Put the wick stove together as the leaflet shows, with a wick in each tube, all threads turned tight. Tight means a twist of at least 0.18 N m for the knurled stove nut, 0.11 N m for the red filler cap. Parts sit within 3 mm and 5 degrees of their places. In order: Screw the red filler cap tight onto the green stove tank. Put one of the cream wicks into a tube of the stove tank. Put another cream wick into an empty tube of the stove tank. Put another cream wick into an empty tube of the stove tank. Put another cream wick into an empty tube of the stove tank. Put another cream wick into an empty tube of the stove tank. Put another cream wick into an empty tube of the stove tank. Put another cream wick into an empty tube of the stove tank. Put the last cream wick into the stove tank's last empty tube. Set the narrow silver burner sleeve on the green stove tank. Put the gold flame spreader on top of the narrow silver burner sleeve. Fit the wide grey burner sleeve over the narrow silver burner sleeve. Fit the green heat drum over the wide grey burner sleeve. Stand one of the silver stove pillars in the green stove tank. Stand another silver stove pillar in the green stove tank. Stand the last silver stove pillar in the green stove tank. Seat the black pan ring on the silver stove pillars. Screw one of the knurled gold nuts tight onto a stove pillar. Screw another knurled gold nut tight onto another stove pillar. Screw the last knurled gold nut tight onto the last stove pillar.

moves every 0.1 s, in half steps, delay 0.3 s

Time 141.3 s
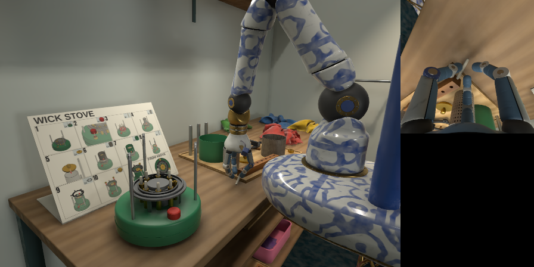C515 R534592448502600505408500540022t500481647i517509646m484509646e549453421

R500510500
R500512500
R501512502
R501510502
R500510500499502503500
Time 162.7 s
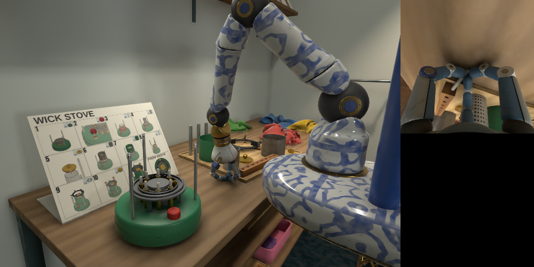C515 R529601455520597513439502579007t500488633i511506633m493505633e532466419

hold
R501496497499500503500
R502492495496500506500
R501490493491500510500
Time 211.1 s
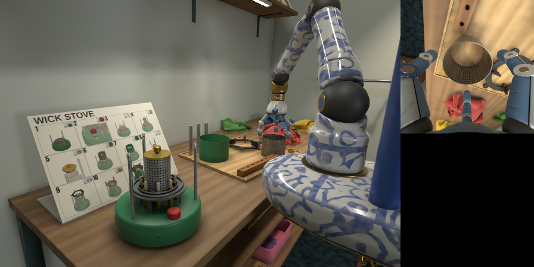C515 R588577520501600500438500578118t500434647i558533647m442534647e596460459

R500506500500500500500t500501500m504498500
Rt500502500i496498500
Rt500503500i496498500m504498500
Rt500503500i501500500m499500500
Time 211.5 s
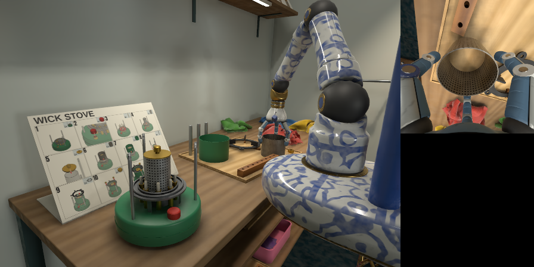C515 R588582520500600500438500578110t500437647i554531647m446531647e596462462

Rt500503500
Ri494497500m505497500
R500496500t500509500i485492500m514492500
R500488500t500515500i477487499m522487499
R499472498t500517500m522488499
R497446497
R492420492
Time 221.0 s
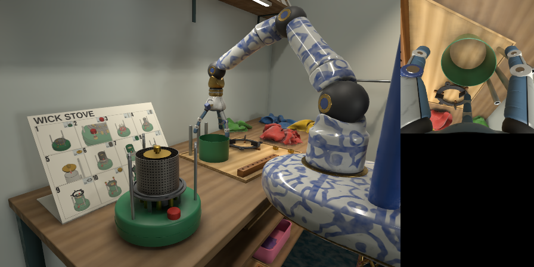C515 R518570509500600500440500580142t500418647i571541647m429541647e573468465

hold
hold
R499516503t500505500i495497500m504497500
R500534504
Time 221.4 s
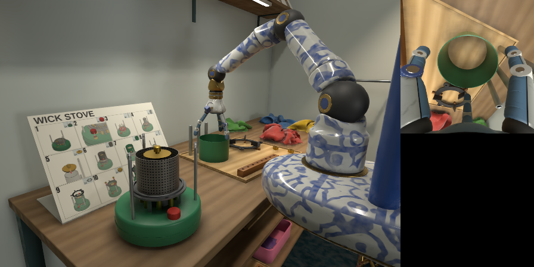C515 R518572509500600500440500580142t500418647i571541647m429541647e573468465

R502536504t500505500
R501528502t500504500i497498499m503498499
R500516500i497498500m503498500
R500506500t500502500i501500500m501500500
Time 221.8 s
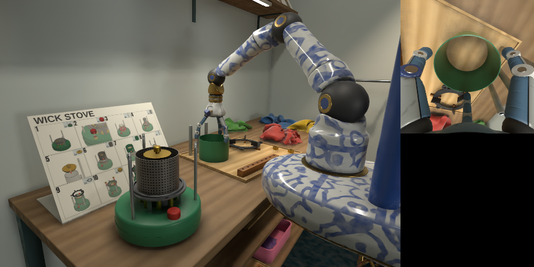C515 R518577510500600500440500580138t500423647i566538647m433538647e572471467

Rt500501501i495497502m504498502
Rt500509503i485492504m514492504
Rt500516504i475486504m523486504
R502498499t500518503i474485503m525485503
R502488499
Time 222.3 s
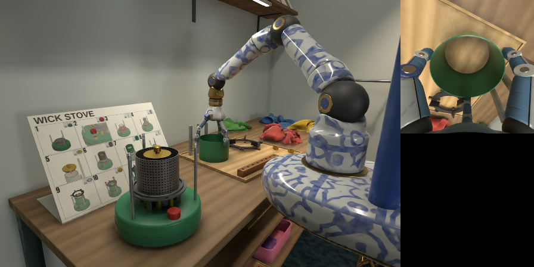C515 R518579510500600500440500580135t500425647i566538647m435538647e572472468

R499474498i476486503
R492458482
R485446459
R477440436e506456458
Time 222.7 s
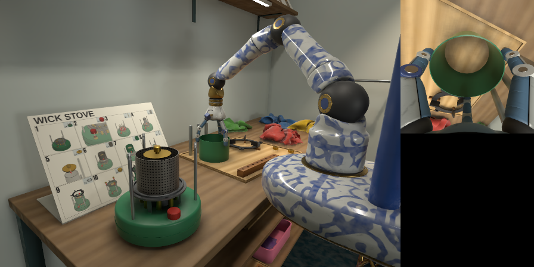C515 R518578510500600500440500580131t500426648i564537647m436536647e572471467

R473440420500500500500
R470442413
R466442408
R467446407
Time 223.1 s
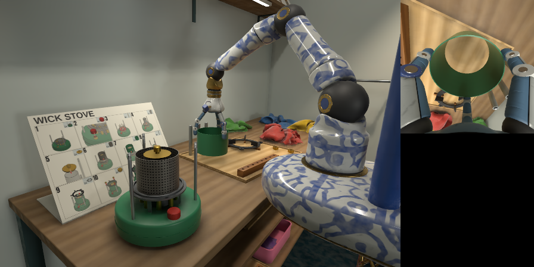C515 R515566500500600500440500580131t500426648i564537647m436536647e573462458

R467448407
R467448406
R467450406
R467450406498498501500i477485503e498480460
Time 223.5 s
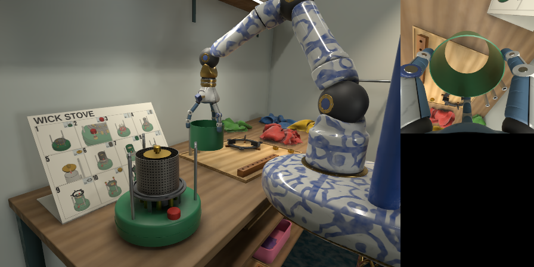C515 R508555480500600501441499580131t500426648i564537647m436536647e571453445

R467450406
R467452407
R465452406
R465452406
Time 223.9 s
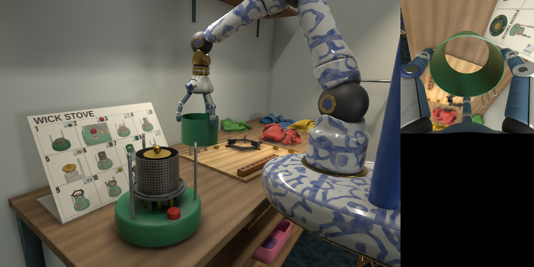C515 R500544460499600501440499580131t500426648i564537647m436536647e571448435

R467452406
R467452407497498499500
R467452407
R467454407
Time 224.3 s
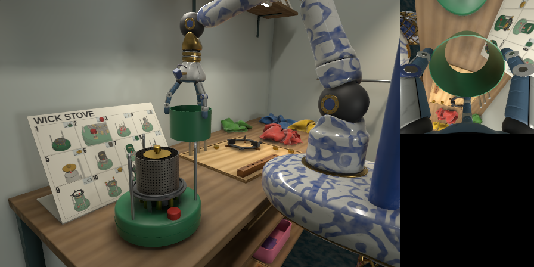C515 R492534440499600501440499580131t500426648i564537647m436536647e569445427

R467454406
R466460404e464512491
R466470404e456516495
R468494409
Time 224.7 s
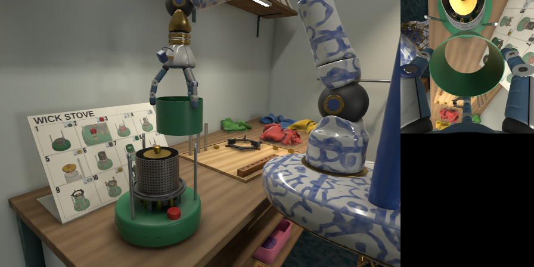C515 R485524419500600501440499580131t500426648i564536647m436536647e564446422

R471520417
R479552439
R488578466498498501500m523485503
R495586487
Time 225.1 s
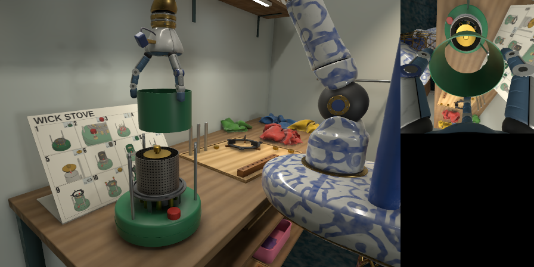C515 R477520399500600501440499580131t500426648i564536647m436536647e554450420

R499580498
R501568502
R501554502
R503538501500500500500
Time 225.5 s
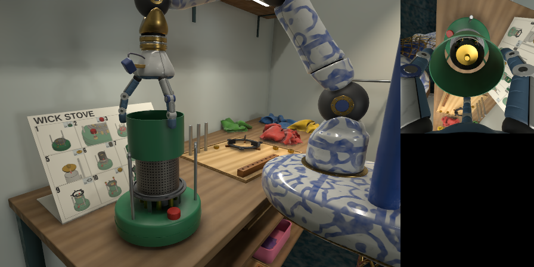C515 R475537392500600500439500579131t500426648i564536647m436536647e548453420

R503524501
hold
R500502500
R500498500
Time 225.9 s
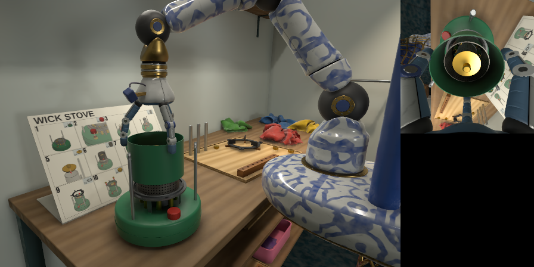C515 R475548392500600500439500579131t500426648i564536647m436536647e545455421

Re499502507
hold
hold
R501508502
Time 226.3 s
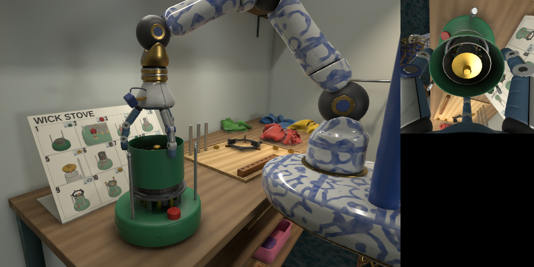C515 R475549392500600500439500579131t500426648i564536647m436536647e544456422

R502516504503500501500
R501520502
R502520499
R502520499
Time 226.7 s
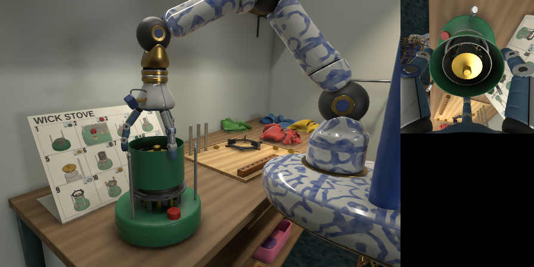C515 R475551393500600501439499579131t500426648i564536647m436536647e544456422

R501516502
R501508502i477484503m522484503
hold
hold
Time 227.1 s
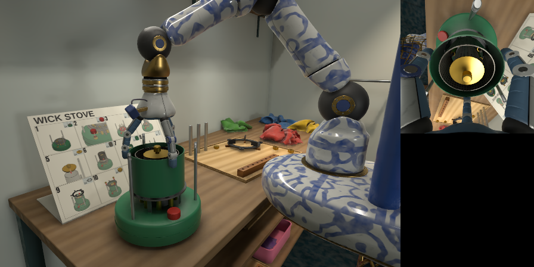C515 R475555393500600502439498579132t500426647i564536647m436536647e542457422

Rt500509502i489492503m511492503
Rt500501500i500501500m500501500
R500498500t500499500i501501500m499501500
R500496500t500499500i501501500m499501500
R500486500t500498500i501500500m499501500
R502478499t500498501i502501501m498501501
R502476499t500495500i504502500m496502500
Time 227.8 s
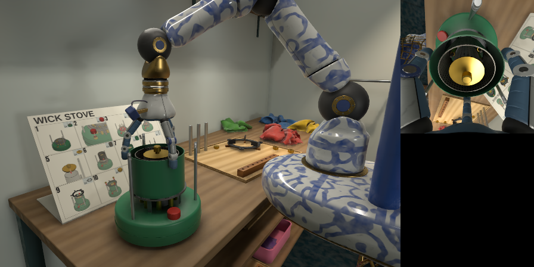C515 R475555393500600501439499579136t500424647i566538647m434537647e542457422

R500480500i503502500m497502500
Rm498502499
Ri501501500
hold
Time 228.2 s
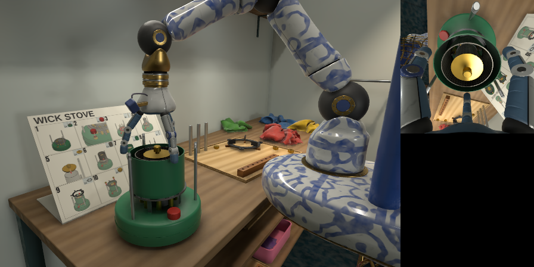C515 R475550393499600501439498579142t500419647i570540647m430539647e544456421

hold
R501478502t500506500i495498500m505497500
R502456504t500511500i490495500m510494500
R501436508t500511500i491495500m510494500
R503424516t500509499i492495499m509495499
